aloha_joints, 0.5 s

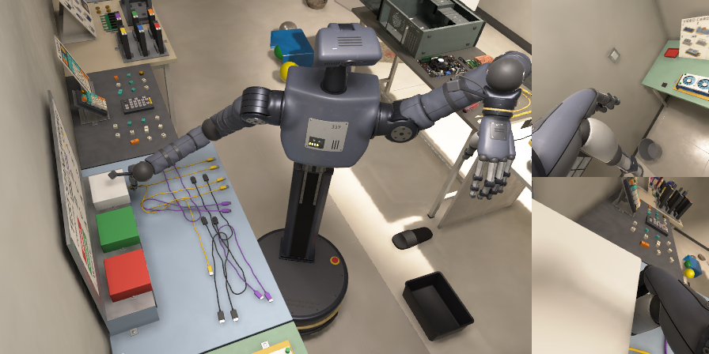R joints -32 29 47 87 3 -93 117, 69 -706 48, 4 -17 -98, -91 -42 4, 1, tips 13 35 123, 16 57 125, 7 45 63, -10 43 56, -22 42 51. L joints -3 136 39 91 123 -80 28, 450 303 704, 0 0 -100, -100 0 0, 96, tips 15 12 123, 21 -106 124, 4 -106 125, -13 -107 122, -28 -104 102. Torso joints 821. Base. Camera 1191 -116 1423, -67 -4 -74, -11 99 5
[-0.051, 2.365, 0.682, 1.592, 2.155, -1.398, 0.491, 1.00, 0.015, 0.012, 0.123, 0.021, -0.106, 0.124, 0.004, -0.106, 0.125, -0.013, -0.107, 0.122, -0.028, -0.104, 0.102, -0.565, 0.515, 0.824, 1.517, 0.056, -1.617, 2.048, 0.01, 0.013, 0.035, 0.123, 0.016, 0.057, 0.125, 0.007, 0.045, 0.063, -0.010, 0.043, 0.056, -0.022, 0.042, 0.051, 0.821, 0.000, 0.000, 0.000]

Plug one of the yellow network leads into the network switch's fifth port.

[-0.059, 2.375, 0.684, 1.588, 2.157, -1.394, 0.493, 1.00, 0.015, 0.012, 0.123, 0.021, -0.106, 0.124, 0.004, -0.106, 0.125, -0.013, -0.107, 0.122, -0.028, -0.104, 0.102, -0.512, 0.567, 0.803, 1.441, 0.063, -1.637, 2.028, 0.00, 0.020, 0.064, 0.110, 0.022, 0.026, 0.108, 0.006, 0.044, 0.064, -0.010, 0.042, 0.056, -0.022, 0.042, 0.051, 0.821, 0.000, 0.000, 0.000]
